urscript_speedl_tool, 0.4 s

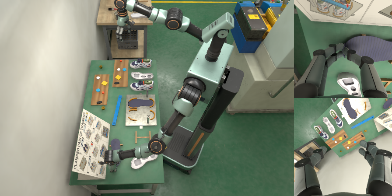R -130 856 1047, 1 100 0, -52 0 -86, 83, tips 0 -51 145, 12 49 147, -12 49 147. L -203 1430 342, 0 100 0, -3 0 100, 0, tips 0 7 144, 12 -6 145, -12 -5 146. Base. Camera 2323, 2 84 54, 100 -2 0

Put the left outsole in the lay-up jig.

speedl(in_tool([0.000, 0.001, 0.000, 0.00, 0.01, 0.00]), a=5) # right
rq_move(86) # right
set_thumb([0.000, 0.000, 0.000]) # right
set_index([0.000, 0.000, 0.000]) # right
set_middle([0.000, 0.000, 0.000]) # right
speedl(in_tool([0.000, 0.013, -0.131, 0.00, 0.00, 0.05]), a=5) # left
rq_move(255) # left
set_thumb([0.000, -0.003, -0.001]) # left
set_index([0.000, 0.002, -0.001]) # left
set_middle([0.000, 0.002, -0.001]) # left
set_base([0.000, 0.000, 0.000])
